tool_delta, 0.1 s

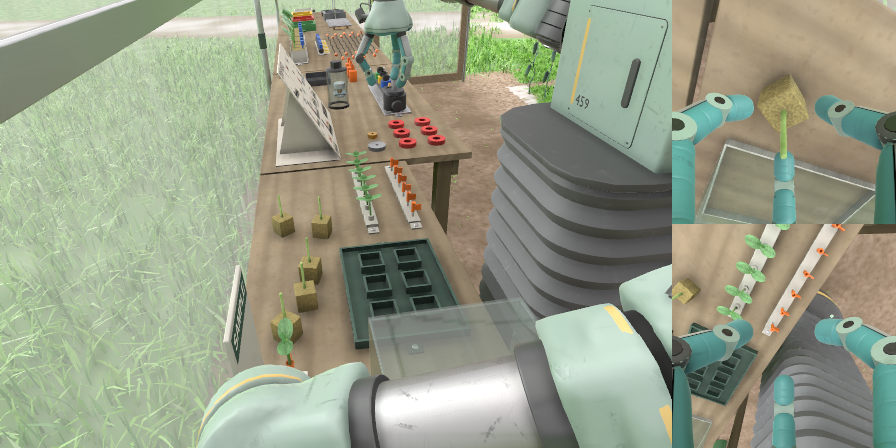R 95 247 953, 0 100 0, 100 0 9, 54, tips 0 -35 146, 30 18 147, -30 18 147. L -52 469 137, 0 100 0, -87 0 50, 54, tips 0 35 147, 30 -17 147, -30 -17 147. Base. Camera 539, -4 54 84, 100 7 0

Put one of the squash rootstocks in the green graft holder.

R500500500500500500499t500500500i500500499m500500499 L500500528500500500500t500500500i500500500m500500500 B500500500
